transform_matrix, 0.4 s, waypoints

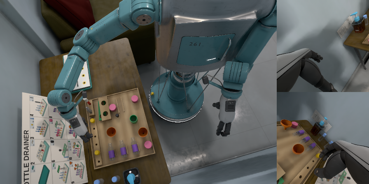R 422 -526 880, -1 0 -100, 93 36 -1, 36, tips 15 21 124, 24 72 125, 6 73 125. L 408 37 975, 0 0 -100, -100 0 0, 96, tips 15 12 123, 21 -106 124, 4 -106 125. Base. Camera 593 -231 1717, -39 -6 -92, 1 100 -7
right matrix: -0.364 0.931 -0.013 0.422 0.931 0.364 0.004 -0.526 0.009 -0.011 -1.000 0.880; gripper: 0.036; thumb: 0.015 0.021 0.124; index: 0.024 0.072 0.125; middle: 0.006 0.073 0.125
left matrix: 0.000 -1.000 0.001 0.408 -1.000 0.000 0.001 0.037 -0.001 -0.001 -1.000 0.975; gripper: 0.096; thumb: 0.015 0.012 0.123; index: 0.021 -0.106 0.124; middle: 0.004 -0.106 0.125
base: 0.000 0.000 0.000

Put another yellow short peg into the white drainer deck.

right matrix: -0.457 0.889 -0.007 0.503 0.889 0.457 0.004 -0.503 0.006 -0.004 -1.000 0.840; gripper: 0.035; thumb: 0.015 0.021 0.125; middle: 0.006 0.073 0.126
left matrix: 0.000 -1.000 0.000 0.408 -1.000 0.000 0.000 0.037 0.000 0.000 -1.000 0.975
